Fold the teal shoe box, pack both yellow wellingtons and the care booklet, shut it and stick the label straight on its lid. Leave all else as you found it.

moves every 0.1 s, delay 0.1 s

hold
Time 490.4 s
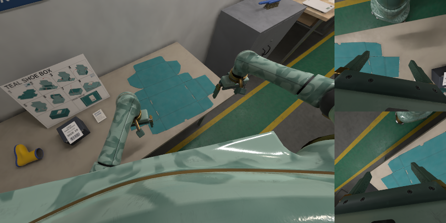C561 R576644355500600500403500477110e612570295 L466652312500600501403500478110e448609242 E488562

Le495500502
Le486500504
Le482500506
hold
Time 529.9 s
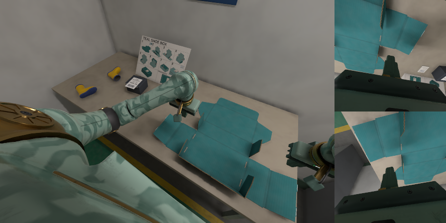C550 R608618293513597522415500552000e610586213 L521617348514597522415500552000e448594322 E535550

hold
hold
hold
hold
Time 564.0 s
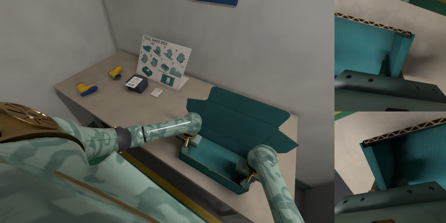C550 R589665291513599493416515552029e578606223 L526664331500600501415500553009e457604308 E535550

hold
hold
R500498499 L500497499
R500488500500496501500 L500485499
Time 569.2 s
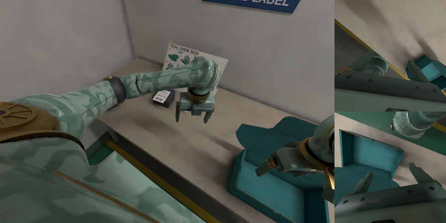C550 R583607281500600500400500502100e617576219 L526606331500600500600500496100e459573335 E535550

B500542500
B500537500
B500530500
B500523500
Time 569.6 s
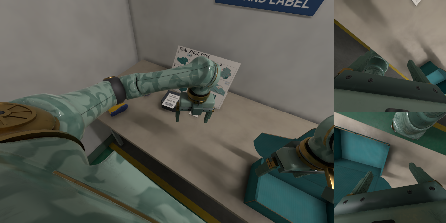C550 R583607281500600500400500502100e616576219 L526606331500600500600500496100e458573336 E535550

B501515500
B501507500
B501503504
B504506513
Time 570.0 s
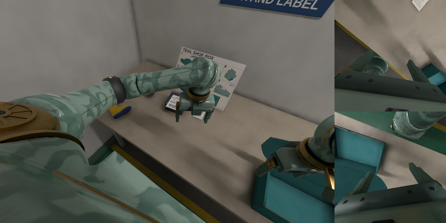C550 R583607281500600500400500502100e615576220 L526606331500600500600500496100e456573336 E535550

B508513525
B511520536
B514525545
B517529554
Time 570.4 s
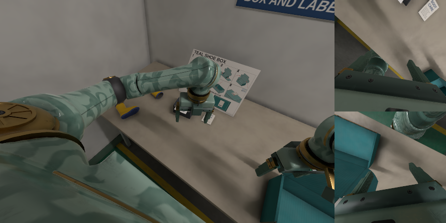C550 R583607281500600500400500502100e615576217 L525606331500600500600500496100e459573336 E535550

B519534563
B521538569
B522541574
B523543578
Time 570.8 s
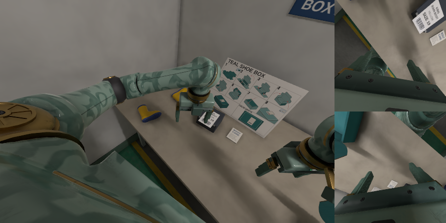C550 R583607281500600500400500502100e615576215 L525606332500600500600500496100e460573336 E535550

B523543579
B523543580
B523543579
B522542576
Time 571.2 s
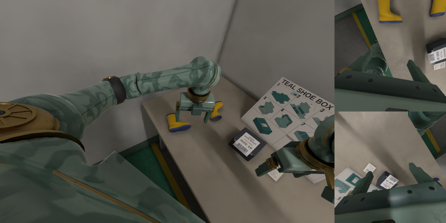C550 R583607281500600500400500502100e615576214 L525606331500600500600500496100e460573335 E535550

B521539571
B520536565
B517530556
B515526549
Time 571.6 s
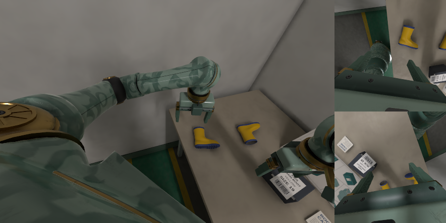C550 R583607281500600499400500502100e616576216 L526606331500600500600500496100e459573335 E535550

B512521539
B509516529
B506509517
hold
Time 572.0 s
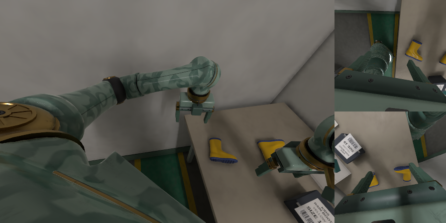C550 R583607281500600499400500502100e615576218 L526606331500600500600500496100e457573336 E535550

hold
hold
hold
hold
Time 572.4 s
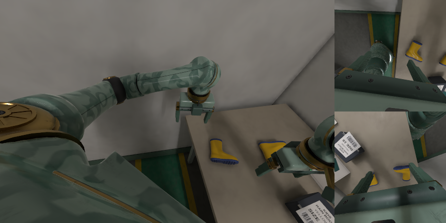C550 R583607281500600500400500502100e615576221 L525606332500600500600500496100e456573337 E535550

hold
hold
hold
hold
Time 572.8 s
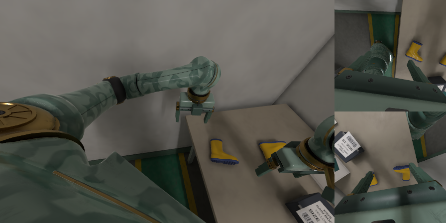C550 R583607281500600500400500502100e615576220 L525606332500600500600500496100e456573337 E535550

hold
R500502500e504496500 L500502500e499498502
R500506500e511489500 L500506499e497494507
R500512500e516487500 L500513499e497495511
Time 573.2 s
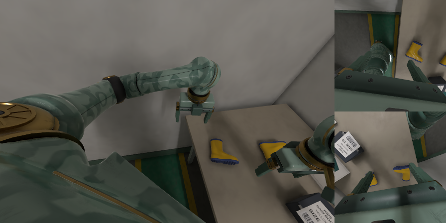C550 R583608281500600500400500502100e615575220 L525606331500600500600500496100e456572337 E535550

R500518500e516493501 L500519500e497501511
R500524500e513500502 L499524501e498507510
R500526500e510505502 L500526500499500500500e498511508
R500524500e508508502 L499524500e499512507
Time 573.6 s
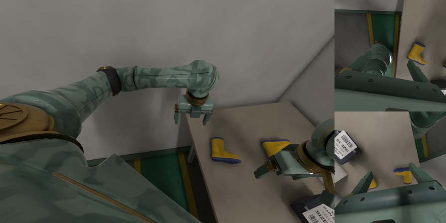C550 R582609279500600499400500502100e620564219 L524608330500600500600500496100e453564339 E535550

R500520500e507509503 L500520500e500512507
R499520499e507510503 L500519500e501513507
R499519499e507511504 L499519500e501514507
R500519500e507512504 L499519499e501515507
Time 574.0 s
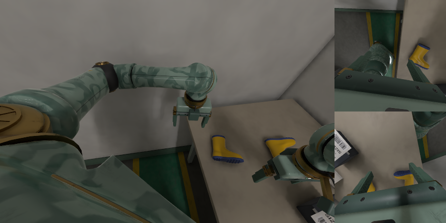C550 R580610277500600500400500502100e622560218 L523608328500600500600500496100e452561340 E535550

R500521500e506513504 L500522499e502516507
R500521500499500501500e506514504 L500521499e502515507
R500520499e506513504 L500520500e502515507
R499519500500500500500e506512504 L500519500e502514507
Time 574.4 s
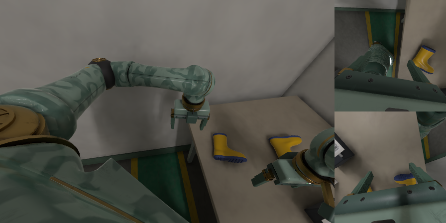C550 R579609274499600499400499502100e622556217 L521608324500600500600500496100e450559340 E535550

R499519500e506512505 L499519500e502514507
R500519499e506512505 L499519500e502514508
R500519499e507511505 L499519500e502513508
R500515500e507509505 L500515499e503510509
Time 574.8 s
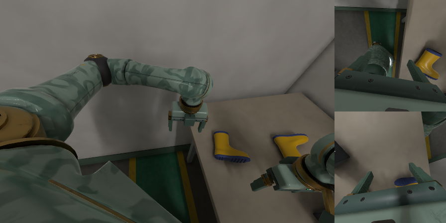C550 R576609271500600499400500502100e623552216 L518608322500600500600500495100e448555340 E535550

R500508500501500500500e506503505 L500508499e503504507
Re503496503 L499502499e501499504
hold
hold
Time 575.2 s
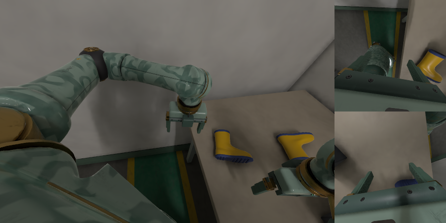C550 R575606269500600500400500502100e624548215 L517605319500600500600500496100e448552341 E535550

hold
hold
R509500507 L514499498
R520499516 L530498496501501500500
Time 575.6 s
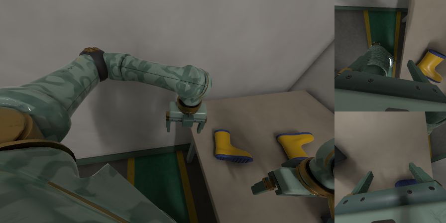C550 R575606269500600500400500502100e624547215 L517605319500600500600500496100e448552341 E535550

R533499525 L546498494501503500500
R540498530500499500500 L556498493500504500500
R543497533 L561497492500504499500
R543498533 L558496492500503499500
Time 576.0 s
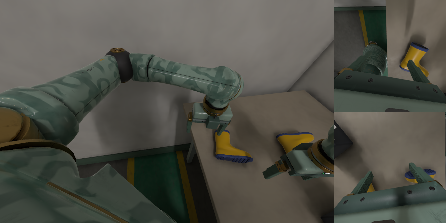C550 R589606281499600499400499502100e624547216 L538604317499600500600501491100e466552340 E535550

R544498534 L548497493
R543498533 L533498496501501499500
R542497533501499499500 L517498498
R540497532
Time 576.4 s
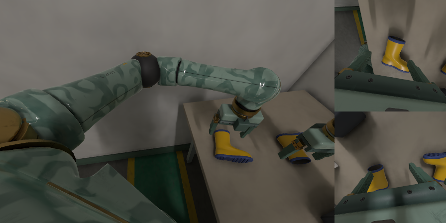C550 R608605295499600499400499501100e621548223 L556603314499600501599501489100e485551333 E535550

R533498526
R523499518
R512499509
hold
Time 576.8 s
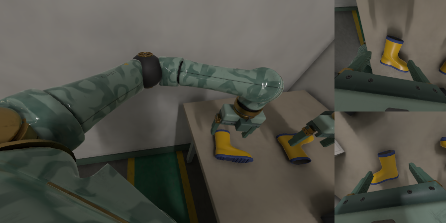C550 R621604305499600500400499501100e617548232 L556603314500600501599500489100e486551332 E535550

hold
hold
R502513500500502499500 L503514501500502500500
R504526501500504500500 L506527502500504500500
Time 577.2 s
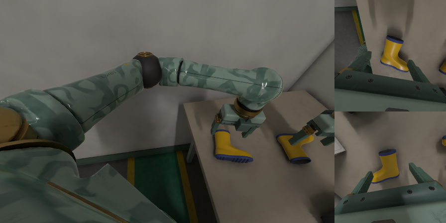C550 R621605306500600500400500501100e617548233 L557604315500600501599500488100e486551332 E535550

R503533501500503500500 L505533501500504500500
R502531501500502500500 L502531500
R500524499 L500526500
R500516499 L500517500500500499500
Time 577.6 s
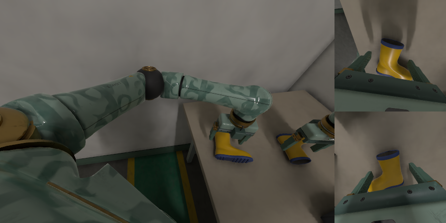C550 R622618306500600499400500505100e615554234 L558617315499600501599501484100e487560329 E535550

R499508500 L500508500
R499502500
hold
R500499499500500500460 L499499499500500500460
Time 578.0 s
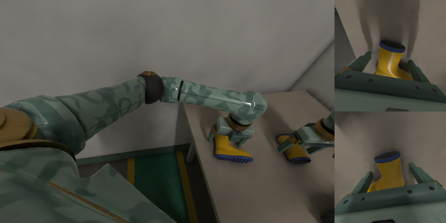C550 R622621306500600500400500505100e614557234 L558621315500600500599500484100e487563328 E535550

R500499500500500500460 L500500499500500500460
R500499500500500500460 L500500500500500500460
R500500500500500499460 L500500500500500500460
R500500500500500499490 L500499500500500500490
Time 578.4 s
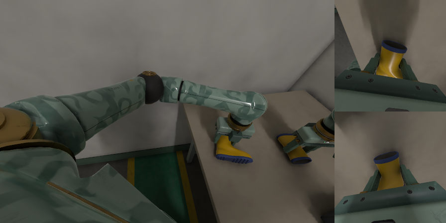C550 R622621306500600500400500505055e614557235 L558621315500600500599500484055e487563328 E535550

R500499500500500500490 L500499499500500500490
R500499500500500500490 L500499499500500500490
R499499499501500500490 L499499499500500500490
R499499499501500500490 L499499500500500500490
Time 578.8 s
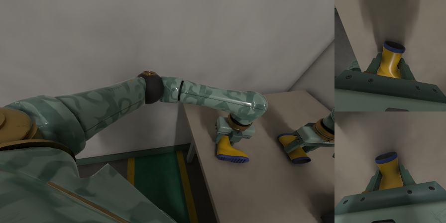C550 R622621306500600499400500505049e614557235 L558621315500600500599500484048e487563328 E535550

R500499499500500500490 L500499500500500500490
R500499500500500500490 L500499500500500500490
R499499500500500500490 L500499499500500500490
R499499500500500500490 L499499499500500500490
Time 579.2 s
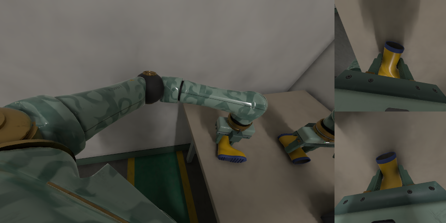C550 R622621306500600500400500505044e614557234 L558621315500600500599500484043e487563328 E535550

R500499500500500500490 L499499499500500499490
R500499500 L500500500500500499490
L500500500500500500500
hold
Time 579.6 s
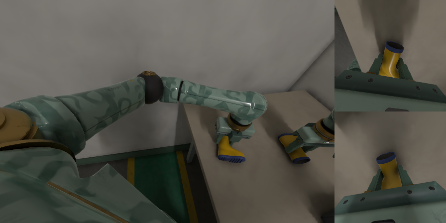C550 R622621306500600499400500505042e614557235 L558621315500600500599500484041e487563328 E535550

R500497499500499500490 L500497500500499500500
R499486499500494500500 L500487500500492500500
R497473498501488500500 L497475500500484500500
R486464490501482499500 L485465500500476500500
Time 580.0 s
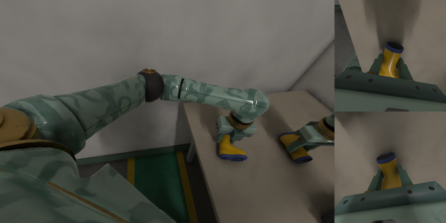C550 R622618306500600500400500499041e614556234 L558617315500600500600500492040e487561329 E535550

R472462480500477500500 L472460502500470500500
R461467473499475500500 L461464503500467500500
R457475469499475500500 L454470504500466501500
R455480468499475501500 L452474504499466501500
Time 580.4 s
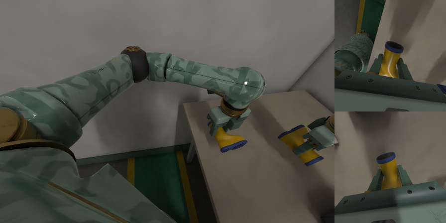C550 R610604297501600500406501466041e620550226 L546603316501600501593498536040e478549337 E535550

R454481468499475501500 L451475504499467501500
R454481467499475501500 L451475504500467501500e455476509
R454481467499475501500 L452476503500469501500
R454481467500476500500 L462481502499481501500
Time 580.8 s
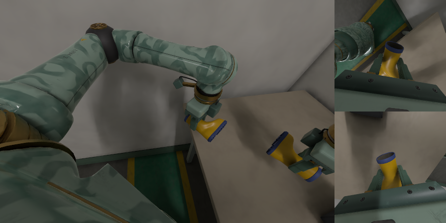C550 R591596283500600500425500434041e623546219 L525592318501600501566498576040e459538342 E535550

R455481468500479500500 L473487502
R465485475499487501500 L486493501
R475490482
R486495490
